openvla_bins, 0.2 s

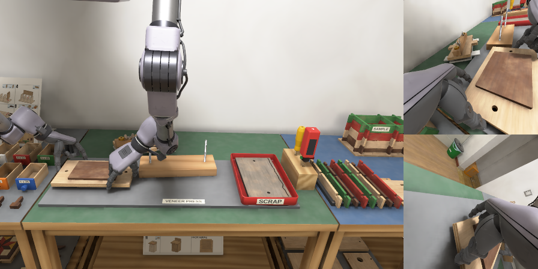R -280 155 988, -29 69 66, -76 25 -60, 59, tips 15 -5 124, 25 96 126, 5 44 74, -11 40 66, -27 38 60. L -485 109 1066, 20 97 15, -63 25 -74, 59, tips 15 4 125, 25 -96 126, 5 -44 75, -11 -40 66, -27 -38 60. Base. Camera 1467, 5 -90 -44

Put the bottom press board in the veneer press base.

127 128 128 128 128 128 155 128 124 128 129 127 128 128 128 128 128 128 128 128 128 128 129 128 128 128 128 128 143 128 127 128 128 128 128 128 128 128 128 128 128 128 128 128 128 128 128
